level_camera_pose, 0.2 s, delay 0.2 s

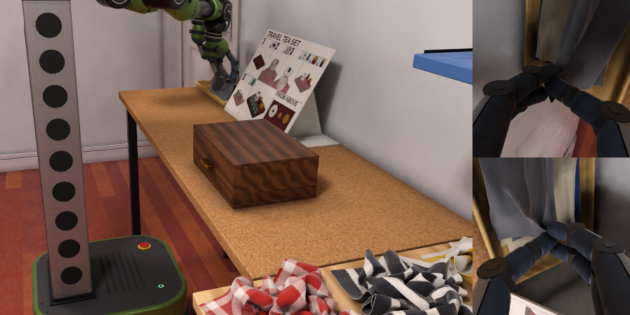R -8 389 1837, 47 85 25, 80 -53 29, 0, tips 0 -5 146, 12 5 147, -12 5 147. L -56 360 2000, 52 84 13, -78 53 -32, 0, tips 0 3 140, 12 -2 147, -12 -10 142. Base. Camera 1263, 1 35 94, 100 -3 0
R498597709547585525580447529000t500500500i500500500m500500500 L486590750552584513422553468000t500500500i500500500m500500500 B500500500

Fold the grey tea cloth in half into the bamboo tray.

R501600710546585525581448529000t500528481i500477487m500477487 L490595752551585512421552468000t500485491i500523487m500507497
